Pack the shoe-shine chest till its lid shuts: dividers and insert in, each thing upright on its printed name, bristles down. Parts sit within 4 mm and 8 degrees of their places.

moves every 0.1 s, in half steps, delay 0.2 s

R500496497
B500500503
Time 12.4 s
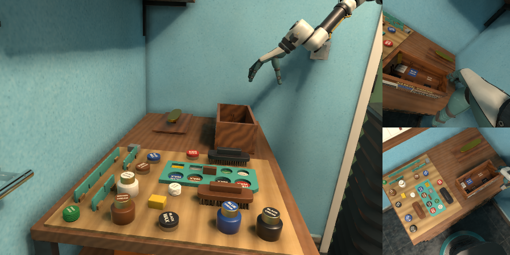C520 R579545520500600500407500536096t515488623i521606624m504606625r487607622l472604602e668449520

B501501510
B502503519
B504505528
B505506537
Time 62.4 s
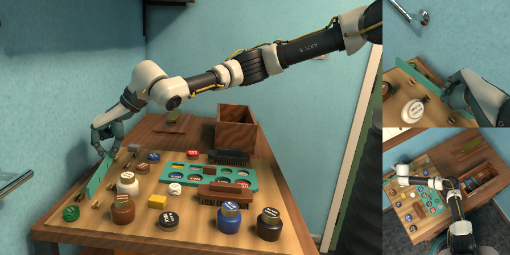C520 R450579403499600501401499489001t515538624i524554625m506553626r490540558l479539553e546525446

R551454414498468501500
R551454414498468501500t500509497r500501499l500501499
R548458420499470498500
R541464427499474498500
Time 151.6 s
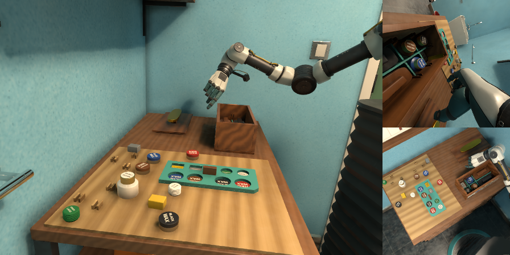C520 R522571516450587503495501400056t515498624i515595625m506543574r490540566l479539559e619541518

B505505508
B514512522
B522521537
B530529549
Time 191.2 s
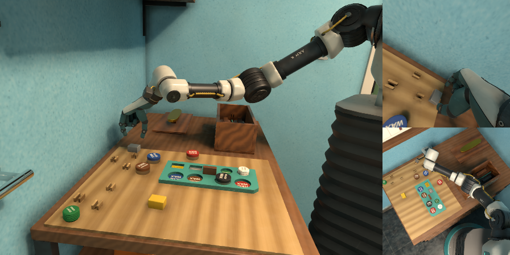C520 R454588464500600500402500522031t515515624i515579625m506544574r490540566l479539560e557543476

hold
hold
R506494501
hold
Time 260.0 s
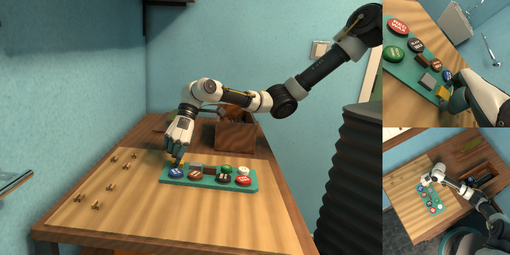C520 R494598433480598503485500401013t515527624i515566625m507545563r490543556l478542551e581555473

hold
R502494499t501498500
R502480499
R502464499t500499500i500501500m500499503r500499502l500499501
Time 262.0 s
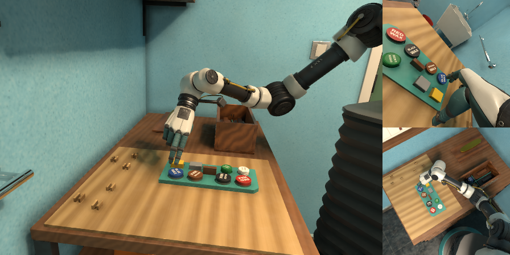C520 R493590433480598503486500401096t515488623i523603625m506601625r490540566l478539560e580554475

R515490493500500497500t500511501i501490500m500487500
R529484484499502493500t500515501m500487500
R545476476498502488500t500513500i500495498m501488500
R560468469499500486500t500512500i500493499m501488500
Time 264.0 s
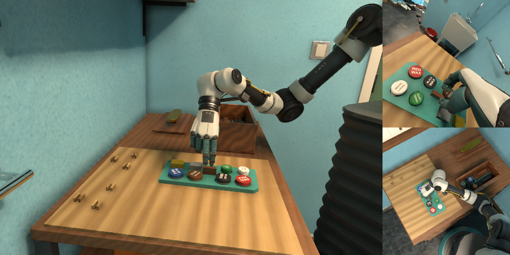C520 R517590421500600501485501401022t515529624i524565625m506565625r490540566l479539560e588559476

R502522499
R502508499
hold
hold
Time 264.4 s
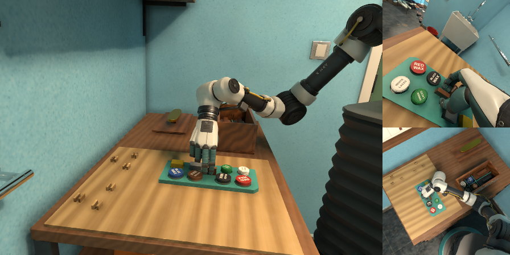C520 R517597422501600501485501401022t515528624i524566625m507566625r490540566l479539560e590561474

Rt500505500i500496500m500496500
hold
Rt500505500i500496500m500495500
Rt500504500i500496500m500495500
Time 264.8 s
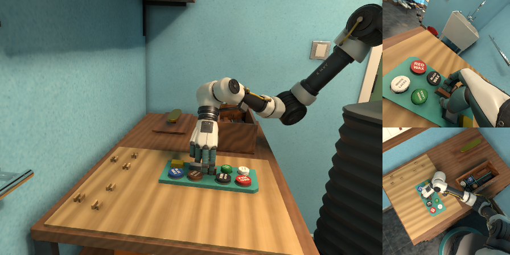C520 R516597422500600501485501401018t515531624i524564625m507564625r490540566l479539560e590561474

Rt500504500i500496500m500495500
Rt500500499i500496500m500495500
Rt500499500i500495500m499500500
Rt502517494i498493497m499493496r500500498l500500499
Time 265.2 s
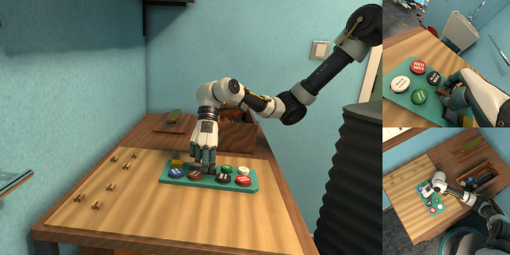C520 R516596422500600501485501401009t515534625i524559625m507559626r490540566l479539560e590561474

R503498500t504534485i497486494m499485492r500500497l500500497
Rt506544475i496480490m499479488r500500497
R502486499t506542476r500500497l501500497
R502466499i497479490r500500497
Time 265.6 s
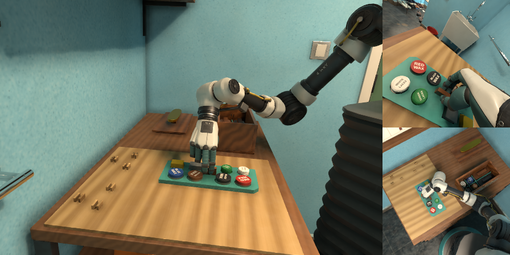C520 R517597422500600501485501401006t515536624i523557625m507558625r490540564l479539558e590561474

R500448503500508500500r500500497l501501498
R500436510500522500500i499478489r500500497l500500498
R501440517502530499500
R501448523502534499500r500501497l500500498
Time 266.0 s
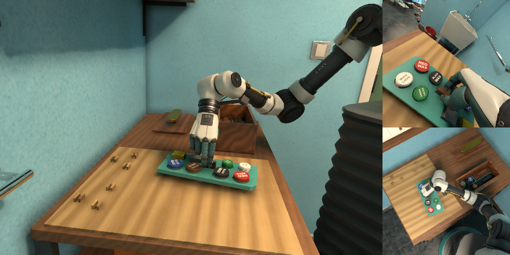C520 R516590422501600501480501402005t515537624i520558625m505557625r490540561l479540555e589560476

R501454523502536499500t505541476i495480490l500501498
R499456521500538500500
R498456520500536500500
R501456520502536499500i500478490r499501499l500501499
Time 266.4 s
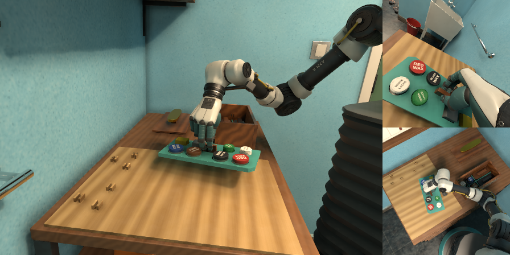C520 R516580427502600501456502410005t514537624i521557625m505557625r491541558l479540552e589556485

R499456521502536499500
R499456521500536500500
R499456521500536500500t501540476r500501499l500501499
R499456521500536497500
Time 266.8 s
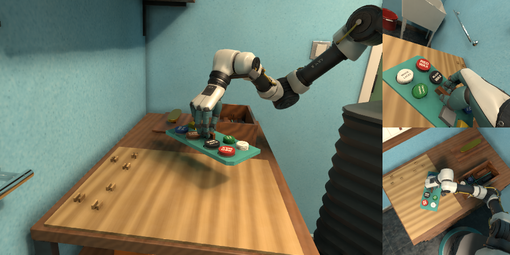C520 R515571432503600501433502426005t518537624i523558625m505556625r490542557l478541551e590552492

R500458518500534497500
R500464516500530500500
R500472513500524500500
R499478508502516499500
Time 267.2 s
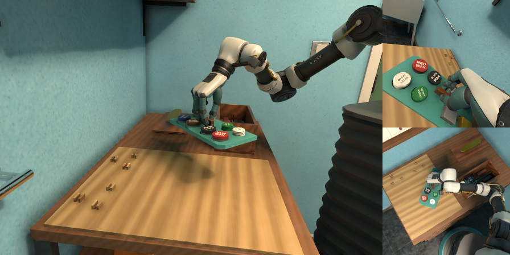C520 R515563437504600500416503446005t516537624i524558625m505557625r490542556l478542551e589546498

R500484503502508499500
R502490499500504500500
hold
hold
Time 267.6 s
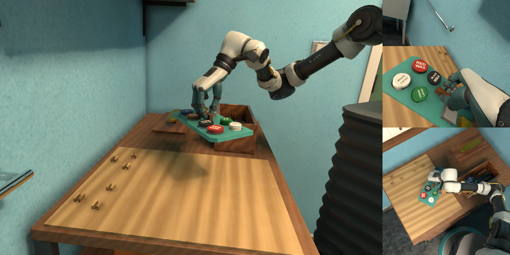C520 R514560439504600499411504455005t516537624i524558625m505557625r490542556l478542551e588545499

hold
Rt501540477i496479490r500501500 B498499497
B492495490
B483490479
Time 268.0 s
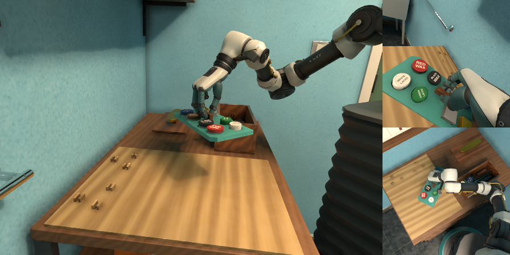C520 R515560439504600499411504456005t516537624i524558625m505557625r490542556l478542551e588544500

Ri499477489 B475486469
B468483461
B464481455
Ri496480491m499478487 B462480453
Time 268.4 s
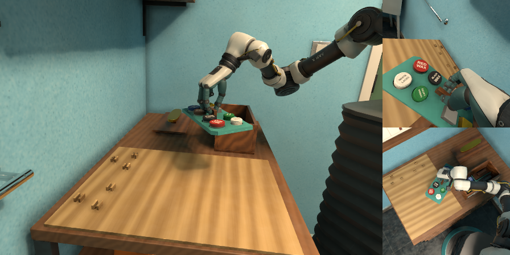C520 R521560456504600499408504462005t515537624i523558625m505557625r490543556l478542551e598543511

B464480455
Ri495484492m498476485 B467482459
B472485465
Rt508539478m497475485 B479489474
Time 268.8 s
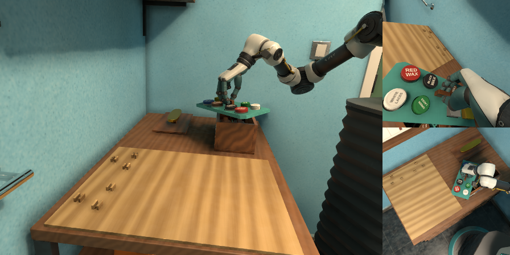C520 R540560490504600498403503475004t511538623i526555624m507560626r490543556l478542551e622544532

B488493484
hold
Rt510539477m498474484
hold
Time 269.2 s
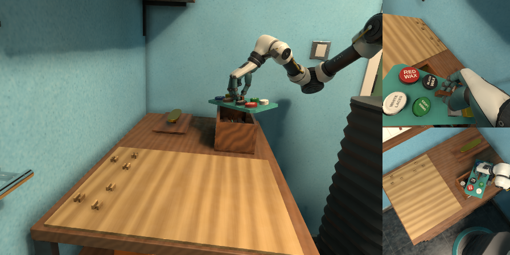C520 R551560505503600498402503482004t510538623i526554624m507560626r490543556l478542551e637545542

hold
hold
Rt510539477i494483492
hold
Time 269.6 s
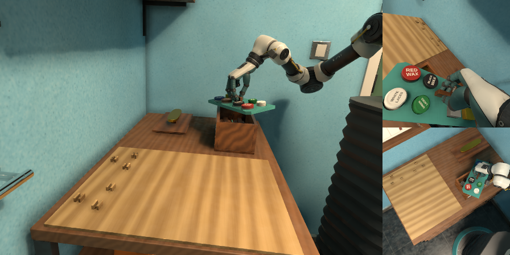C520 R550560504504600498402504482005t511538623i526555624m506560626r490543556l478542551e637544543

hold
Rt512540477
hold
R502494499500502500500i490483491
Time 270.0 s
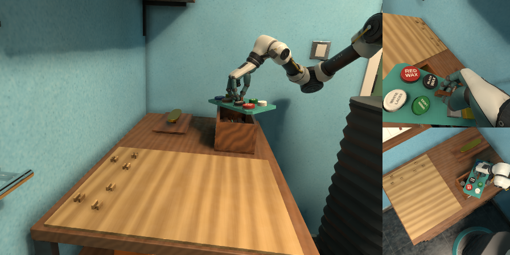C520 R550560505504600498402504482004t511537623i529553624m506560626r490543556l478542551e638544543

R503494503500510500500
R502494509500518500500t512541476i491482490
R503496516500526500500
R502498519500530500500
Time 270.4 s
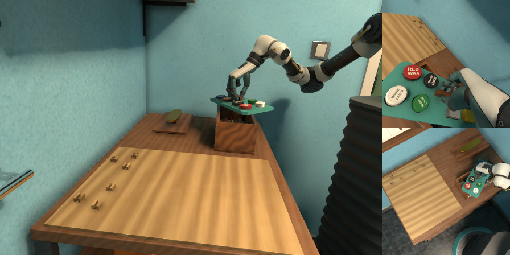C520 R550560505504600498401504487005t512537624i527555624m506559626r490543556l478542551e638544543

R504502517502530499500
R504510512500524497500m499479487
R502518506500514500500i497477489m499482489
R501520502500506500500
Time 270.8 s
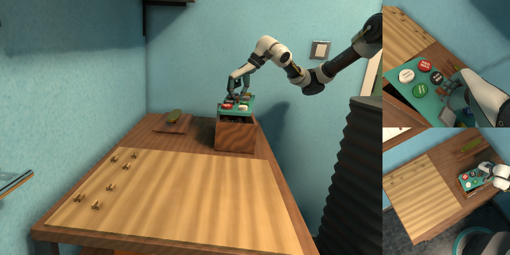C520 R551561510504600497400504508005t519536624i522559625m505554624r490543556l478542551e639546541

Rt502541476m498484490
R500498497
Rt500541476
hold
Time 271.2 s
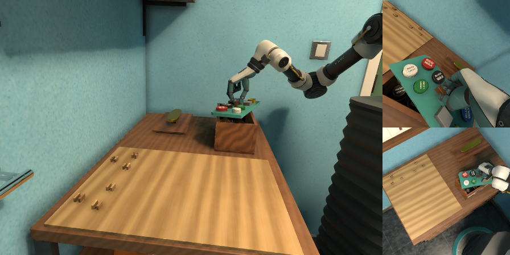C520 R551565510504600496401505512004t521536624i522559625m507554624r490543556l478542551e640549539

R501494494
R497494490 B500500497
R493494482500498500500t499541476m498484490 B500500492
R491494476500494500500 B500500488
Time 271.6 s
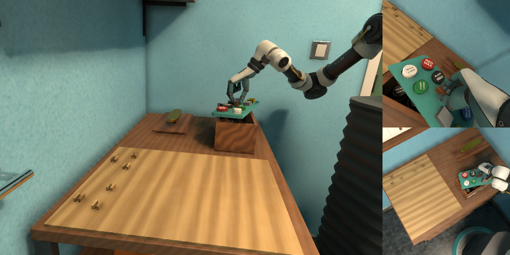C520 R551565510504600496401505512005t520536624i522559625m507554624r490543556l478542551e640550538

R487494472501494502500 B500500485
R485494466501494502500 B500500482
R482494463500492500500 B500500480
R482494463500492500500t500540476m499483489 B500500480
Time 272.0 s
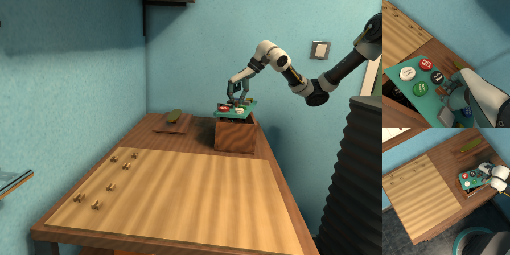C520 R550565510504600496401504513005t518537624i522559625m506555624r490543556l478542551e639556530

R482494463500492500500 B500500480
R484494464500492500500 B500500481
R488492469501494502500t500540477 B500500484
R491494476501494502500 B500500487
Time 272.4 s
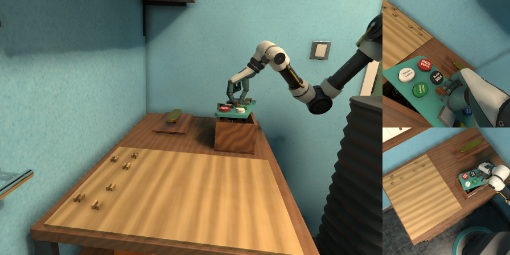C520 R551565511504600496401505513005t517537624i522559625m505555624r490543556l478542551e637562518

R493494482 B500500491
R497494490 B500500495
Rt501539477m499480488
hold
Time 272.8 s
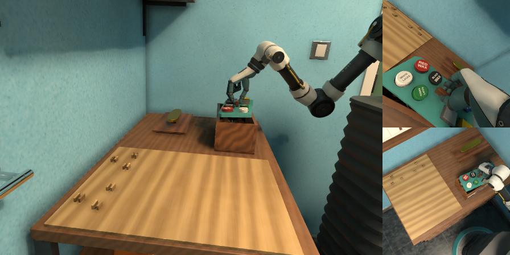C520 R551565511504600496401504513005t516537624i522558625m505556625r490543556l478542551e637564512

hold
R503492497500494500500
R503490497498490501500t501540477i498479490m498480488
R502488499498484501500
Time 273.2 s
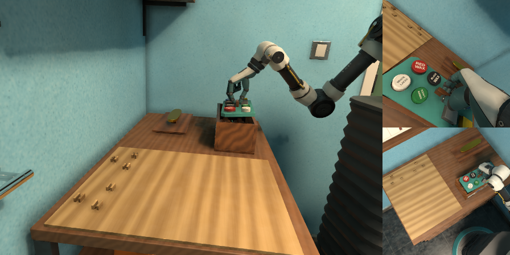C520 R551565511504600496401504513005t515537624i522557625m507557625r490543556l478542551e637564511

R502488499497478500500
R502490499497474500500i501478489m499479487
R502492499496474501500
R502496499496474501500
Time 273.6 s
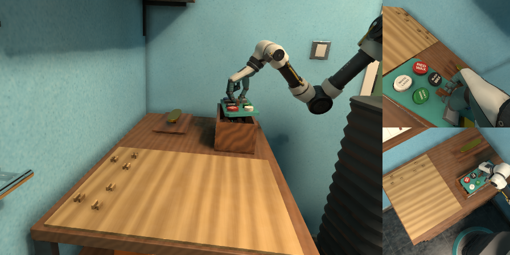C520 R551564511504600495400504499005t512537624i517557625m505557625r490543556l478542551e637561518

R502498499497476500500t505540478i496483492
R502498499497482500500t510539478i495488494m497476485
R502496499498488501500t515538479i495492496m497473484
R503494497498494501500
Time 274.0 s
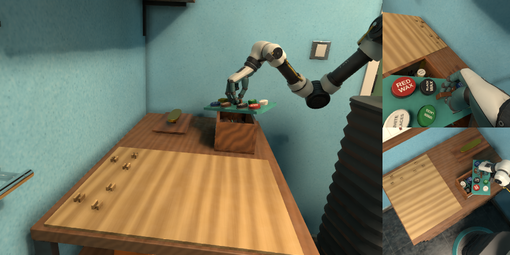C520 R551565511506600493402504480001t503539622i525549622m508561626r490543556l478542551e639558526

R503494497500498500500t519538480i498491496
R502494499
Rt520538479i498489495m498472483
Rt519536480m498475485
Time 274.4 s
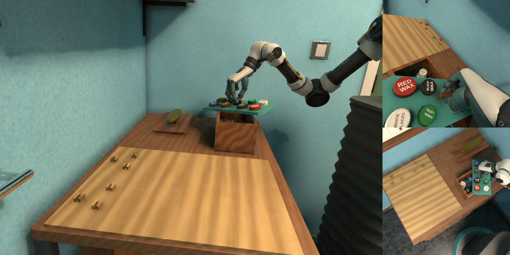C520 R551565511506600493403504476002t504539622i523551623m506561626r490543556l478542551e640556529

Rt517533483i496489495m498476486
Rt516531485i496489495m498477487
Rt515530486m497478487
Rt514529487i497488495m498480488
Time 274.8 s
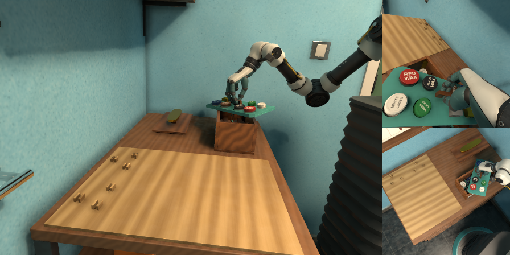C520 R551565511506600493403504476004t509538623i524555624m508560626r490543556l478542551e639556529

Rt512528487i497487494m499482489
Rt508529487m499485491
Rt504529487i497484493m501489494
Rt500528488m501492496
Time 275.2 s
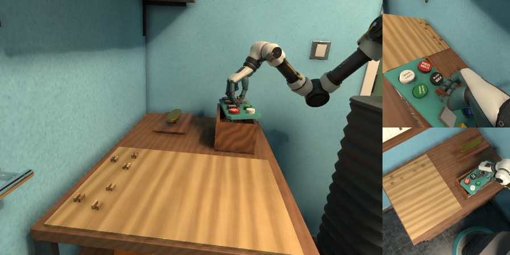C520 R551565511506600493403504476005t519536624i523559626m504553623r490543556l478542551e639556528

Rt498527488
R502494499498498501500t497527488
R502496499498496501500
R502498499496496501500
